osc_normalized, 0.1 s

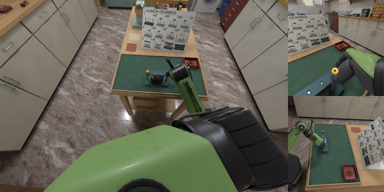R 482 -307 127, 48 23 -84, 30 -95 -9, 10, tips 15 29 124, 16 65 126, 7 43 67, -10 41 59. Base. Camera 110 -18 639, 43 -13 -89, -29 -96 0

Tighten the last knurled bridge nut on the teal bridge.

[0.001, 0.001, 0.004, -0.151, 0.155, 0.228, 0.71, -0.003, -0.012, -0.001, 0.000, 0.013, 0.001, 0.000, 0.000, 0.000, 0.000, 0.000, 0.000, 0.000, 0.000, 0.000]
